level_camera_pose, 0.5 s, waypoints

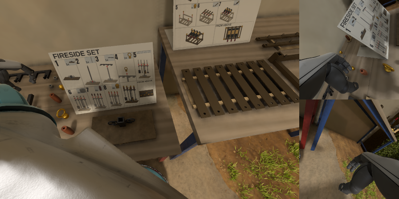R 335 683 -322, 0 100 0, 55 0 84, 50, tips 15 14 125, 21 80 125, 4 79 125. L -526 410 325, -6 98 -17, -44 -18 -88, 41, tips 15 -19 124, 22 -75 125, 4 -75 125. Base. Head 33 59. Camera 1203, 0 85 52, 100 0 0
R584671170500600500555500584050t500500500i500500500m500500500 L368602331494598483456482412041t500500500i500500500m500500500 B500500500 E500500

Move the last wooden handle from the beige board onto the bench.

L380602360492598483458481411041t500501500
